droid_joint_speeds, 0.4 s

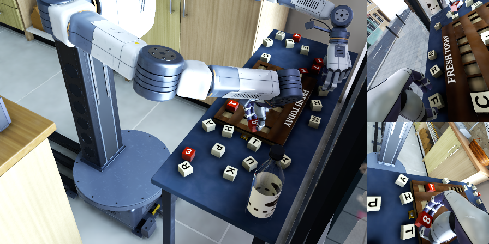R joints 88 14 -105 61 -50 76 77, 563 -19 837, 10 0 -100, -76 65 -7, 26, tips 15 26 124, 24 67 125, 6 67 125, -10 43 56, -22 42 51. L joints 69 38 -66 42 106 -69 -71, 685 328 807, 0 -1 -100, -44 90 -1, 39, tips 15 -20 125, 24 -74 126, 6 -74 125, -10 -40 66, -22 -39 60. Torso joints 636. Base. Camera 767 -810 1588, -35 63 -69, 86 51 3

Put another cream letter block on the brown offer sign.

[0.14, 0.05, -0.26, 0.41, -0.22, -1.09, 1.53, 0.89, 0.000, 0.000, 0.000, 0.000, 0.000, 0.000, 0.000, 0.000, 0.000, 0.000, 0.000, 0.000, 0.000, 0.000, 0.000, 0.03, -0.11, 0.01, -0.21, 0.01, -0.10, -0.17, 0.59, 0.000, 0.000, 0.000, 0.000, 0.000, 0.000, 0.000, 0.000, 0.000, 0.000, 0.000, 0.000, 0.000, 0.000, 0.000, 0.000, 0.000, 0.000, 0.000]
